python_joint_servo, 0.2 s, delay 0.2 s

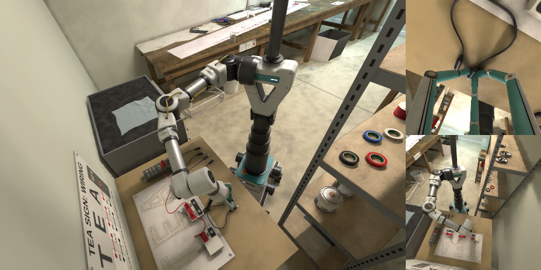R joints 91 22 -105 71 -66 78 -13, 526 22 12, -31 20 -93, -54 -84 0, 6, tips 0 -14 199, 5 6 197, -4 6 197. Torso joints 314. Base. Camera 860 178 835, -56 -42 -72, -50 86 -11
arm.servo_j([1.587, 0.382, -1.828, 1.243, -1.146, 1.369, -0.234])
arm.gripper.move(0.006)
arm.move_thumb(0.000, -0.014, 0.199)
arm.move_index(0.005, 0.006, 0.197)
arm.move_middle(-0.004, 0.006, 0.197)
torso.move(0.314)
base.move(0.000, 0.000, 0.000)

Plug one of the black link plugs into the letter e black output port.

arm.servo_j([1.587, 0.381, -1.830, 1.243, -1.148, 1.368, -0.232])
arm.gripper.move(0.007)
arm.move_thumb(0.000, -0.015, 0.199)
arm.move_index(0.006, 0.006, 0.197)
arm.move_middle(-0.005, 0.007, 0.197)
